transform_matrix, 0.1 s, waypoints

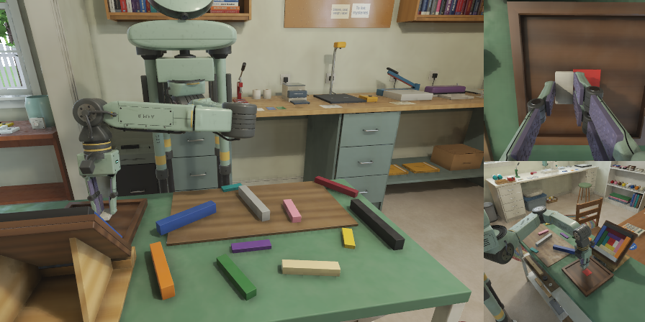R 612 -222 62, 16 -1 -99, -6 -100 0, 24. Camera 1313 30 450, -92 14 -37, 16 99 -1
matrix: 0.985 -0.064 0.161 0.612 -0.064 -0.998 -0.010 -0.222 0.161 0.000 -0.987 0.062; gripper: 0.024

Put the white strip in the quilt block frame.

matrix: 0.984 -0.061 0.167 0.612 -0.060 -0.998 -0.012 -0.222 0.168 0.001 -0.986 0.060; gripper: 0.018
